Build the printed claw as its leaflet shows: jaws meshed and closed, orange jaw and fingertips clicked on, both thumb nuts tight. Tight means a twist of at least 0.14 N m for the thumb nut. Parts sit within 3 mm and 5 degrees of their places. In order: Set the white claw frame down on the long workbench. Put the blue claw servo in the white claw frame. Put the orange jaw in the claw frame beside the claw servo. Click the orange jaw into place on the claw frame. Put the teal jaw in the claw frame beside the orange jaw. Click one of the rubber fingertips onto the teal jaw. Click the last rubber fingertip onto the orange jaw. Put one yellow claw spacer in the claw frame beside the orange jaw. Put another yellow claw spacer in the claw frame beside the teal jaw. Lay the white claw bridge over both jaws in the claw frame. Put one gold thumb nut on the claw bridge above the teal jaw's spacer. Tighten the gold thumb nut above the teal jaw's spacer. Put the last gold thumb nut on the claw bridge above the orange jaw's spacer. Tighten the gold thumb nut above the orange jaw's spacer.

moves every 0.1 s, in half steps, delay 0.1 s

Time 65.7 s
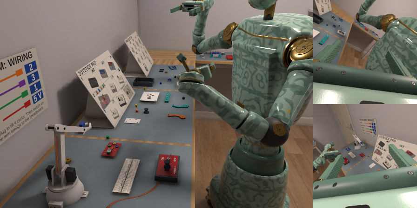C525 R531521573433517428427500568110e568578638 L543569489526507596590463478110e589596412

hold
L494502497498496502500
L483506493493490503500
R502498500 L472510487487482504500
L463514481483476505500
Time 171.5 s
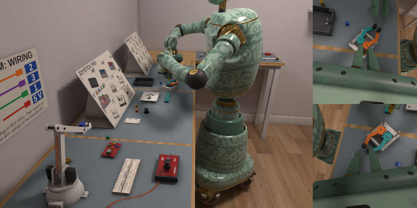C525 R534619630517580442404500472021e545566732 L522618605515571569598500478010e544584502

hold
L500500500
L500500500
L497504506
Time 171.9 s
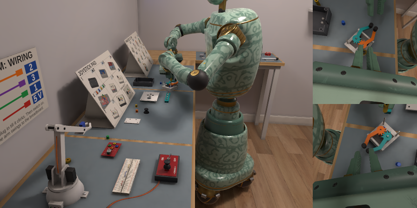C525 R534619630517580442404500472021e545566732 L523618605516571569597500477010e545585502

L494508511500502500500
L495510507
L498508502
L502506500
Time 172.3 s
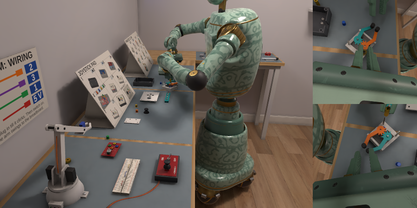C525 R534619631517580442404500472021e545566732 L522620606517571568597500476010e544586503

hold
hold
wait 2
L500502500
L500504500
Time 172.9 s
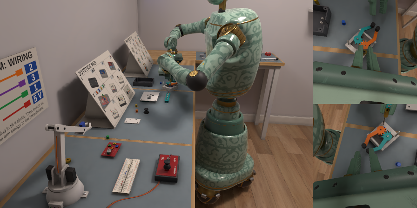C525 R534619630517580442404500472021e545566732 L522621606517571569597500476010e544586503

L502504500
L502504500
L502506500
L502506502
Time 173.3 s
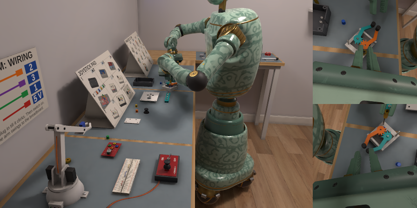C525 R534619630517580442404500472021e545566732 L522622606517571569597500476010e544587503

L502504502
L502504500
L502508498
L500510498
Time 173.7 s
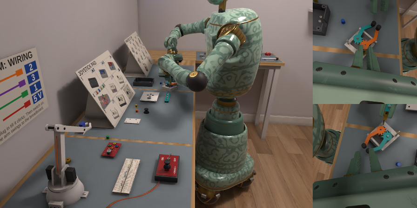C525 R534619630517580442404500472021e545566732 L522623606517571569597500476010e545587504

L500510500
L500510500
L502510500
L502510500
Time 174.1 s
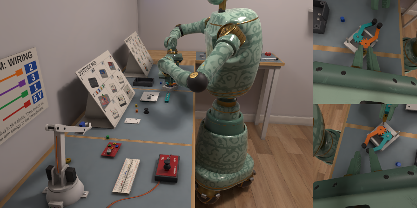C525 R534619630517580442404500472021e545566732 L522625606517571568597500476010e545588504

L500512500
L500512500
L502510500
L502508500
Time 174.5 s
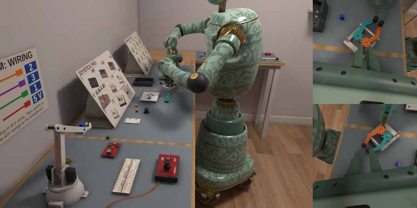C525 R534619630517580442404500472021e545566732 L522628606517571569597500476010e546589504

L500506500
L500506500
L500504500
L500504500
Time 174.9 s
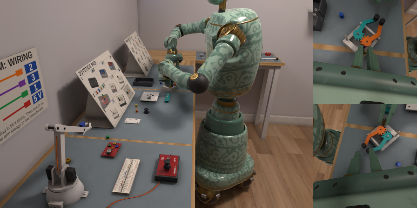C525 R534619630517580442404500472021e545566732 L522630606517571569597500476010e546590504

L500504500
L500506500
L500506498
L500500500
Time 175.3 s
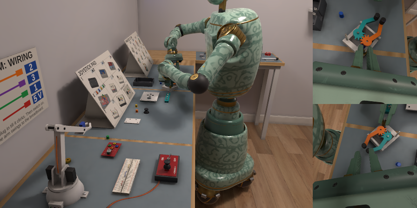C525 R534619630517580442404500472021e545566732 L522630606517571569597500476010e546590504

hold
hold
hold
hold
hold
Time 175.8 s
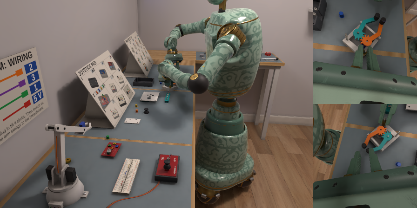C525 R534619630517580442404500472021e545566732 L522630606517571569597500476010e546590504

L502500498500500500510
L502500498500500500508
hold
hold
L500496500
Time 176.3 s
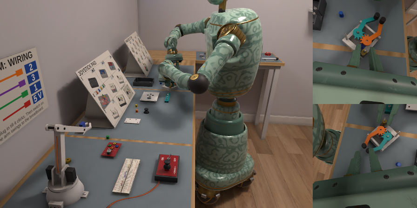C525 R534619630517580442404500472021e545566732 L523631606517571569597500476020e547590504

L500488500
L500476500
L499456496
L499446486
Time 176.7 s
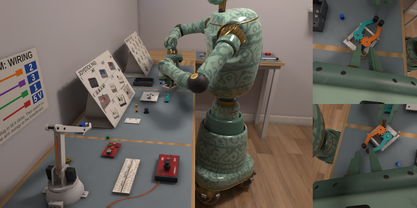C525 R534619630517580442404500472021e545566732 L522627606517571569597500476018e546589504

L494462466
L490482455
L493492470
hold
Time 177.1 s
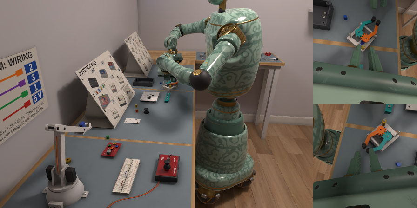C525 R534619630517580442404500472021e545566732 L521620599517571569597500477018e547584499

L502500500
L502500500
R495500503500502500507 L499500496500498500500
R479502516498510500500 L491500482500490500500
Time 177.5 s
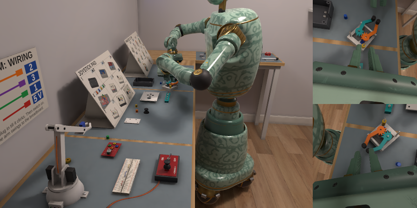C525 R534619631517580442404500472021e545566732 L520620599517571569597500476018e548583498

R458506531496518499500 L481498468500482500500
R439508544496526499500 L472498454500474500500
R426512551496534499500 L465498445500468500500
R421512557494536501500 L462500438500466500500
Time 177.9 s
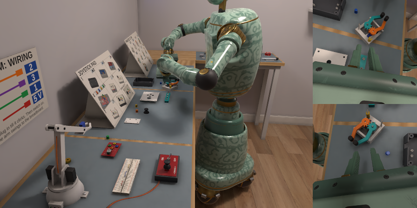C525 R523620638508578438401500488028e550566736 L515620590506571570600499492018e553581493

R420512559494536501500 L462498438500464502500
R418512558496536501500 L462498438500464502500
R418512560496536501500 L461498436500464500500
R418512558493536503500 L461500436500464500500
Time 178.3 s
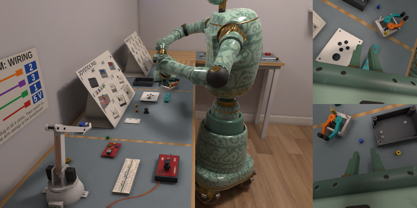C525 R505623651490575435401500515028e557566740 L507619577486571569598500519018e562576486

R422512557495534503500 L461500434500464500500
R434508549495528503500 L461498434500464502500
R453506536498522502500 L463498436500466502500
R474502518500512502500 L465498437500466500500
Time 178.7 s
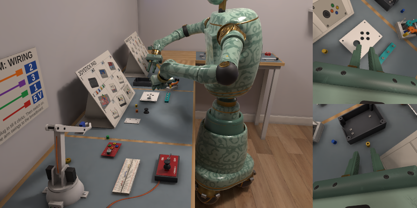C525 R489625662474572436407500537028e559568741 L498619562468571563589500545018e569571481

L465498435500464500500
L464498432500464500500
L464498432500464500500
R502500500 L463498434500464500500
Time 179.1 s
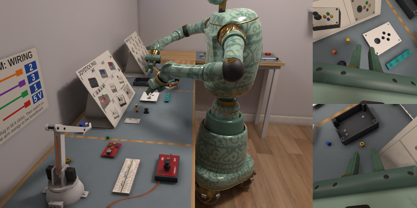C525 R487626663472572436409500540028e559568740 L489619548452571552574500568018e574567479

L465498435500466502500
L466498433500466502500
L464498430500464500500
L466498431500464500500
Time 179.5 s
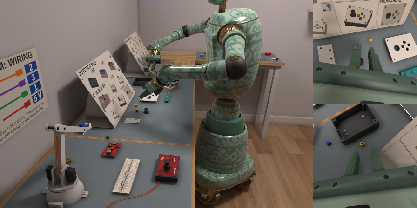C525 R487626663472572437409500540028e559568740 L481619533440571538553500585018e576564478

L466498433498464500500
L466498431498464500500
L469498435500466500500
L475500447500472500500
